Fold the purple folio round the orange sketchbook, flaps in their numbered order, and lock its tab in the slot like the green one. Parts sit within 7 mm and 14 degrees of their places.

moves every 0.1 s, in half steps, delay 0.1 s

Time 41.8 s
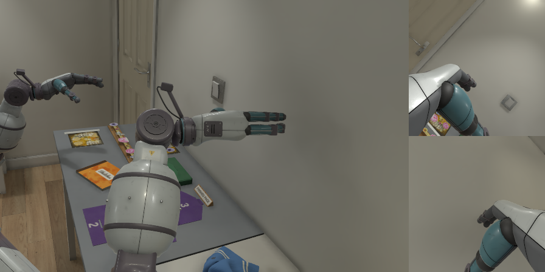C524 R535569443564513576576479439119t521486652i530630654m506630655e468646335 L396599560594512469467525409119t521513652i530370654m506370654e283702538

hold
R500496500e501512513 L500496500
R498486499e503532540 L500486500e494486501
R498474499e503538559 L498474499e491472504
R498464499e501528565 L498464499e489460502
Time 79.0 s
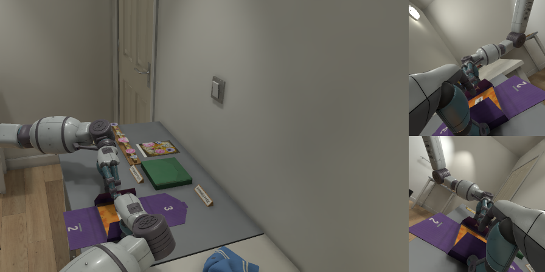C524 R452664452474582551463443573040t521517645i522600646m508554593e407650325 L435663488524585453462553576052t521492654i521392654m508446593e305640534

R488480490t501500500 L558478520515500510500t503513499i500489500
R478480500 L579476514513500509500t499512499i500492500
R474484507 L581482507515500507500t498511498i500490498e589464498
R475488517 L565486491513500506500t498508498i500492498e571468496
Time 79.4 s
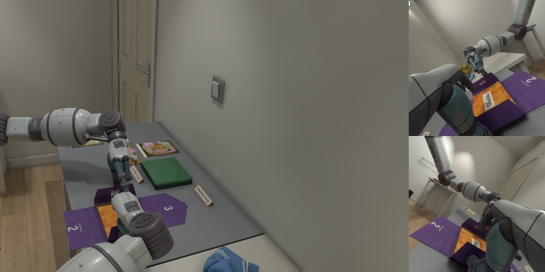C524 R449660451474582551463443573040t522517645i522600646m508554593e406649322 L447659492518591462459542581076t522508653i521377655m508446593e322633535

R478492524 L544492476513498506500
R480498528 L529502466513498506500
R485502528 L521508463514500504500t500501500i501500500
R488506526e501504510 L518512464514500504500
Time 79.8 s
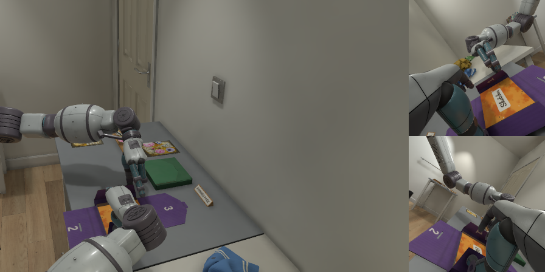C524 R445659456474582551463443573040t522517645i522600646m508554593e406650325 L456658487514595471457532584085t521514651i521370653m508446593e331630533

R490512520 L517516466513500506500
R490514515 L513518473513500506500
R494512513 L512516477513500506500
R496510510 L509516482513500506500
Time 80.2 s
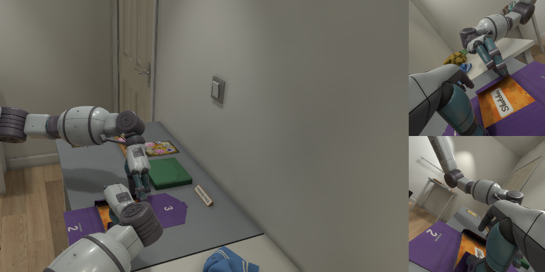C524 R443661460474582551463443573040t522517645i522600646m508554593e406651327 L459661481510598481456522587086t521515651i522371653m508446593e337628531

R498510503 L507516485513500506500t500498500
R499508502 L505516489515500507500
R500506500 L505516489513500509500
R500504500t499500500 L503516492515500510500
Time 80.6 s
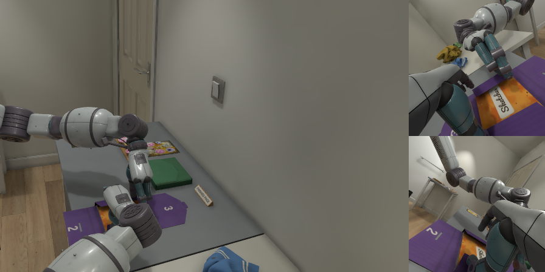C524 R442663461474582551463443573040t522517645i522600646m508554593e405652327 L460665479505599491455510589085t521514651i522371653m508446593e341626530

R500506500t499499500 L502516497516500508500
L502510501511500505500
hold
Lt501499500
